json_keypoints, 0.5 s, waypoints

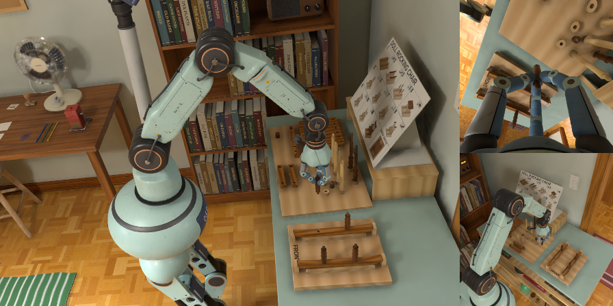R 490 18 158, 0 1 -100, 99 12 0, 10, tips 0 -11 146, 13 8 146, -11 6 146. Base. Camera 379 -1042 1165, -11 77 -63, 99 2 -15
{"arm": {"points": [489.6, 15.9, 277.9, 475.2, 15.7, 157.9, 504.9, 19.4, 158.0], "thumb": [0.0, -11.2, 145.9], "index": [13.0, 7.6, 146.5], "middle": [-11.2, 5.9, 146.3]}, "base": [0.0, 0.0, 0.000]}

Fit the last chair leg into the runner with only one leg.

{"arm": {"points": [475.7, -100.5, 266.9, 466.0, -101.1, 146.9, 485.7, -97.6, 146.9], "thumb": [0.0, 1.0, 139.8], "index": [-3.9, -1.8, 136.5], "middle": [5.7, -1.9, 136.4]}, "base": [-0.1, 0.0, 0.000]}
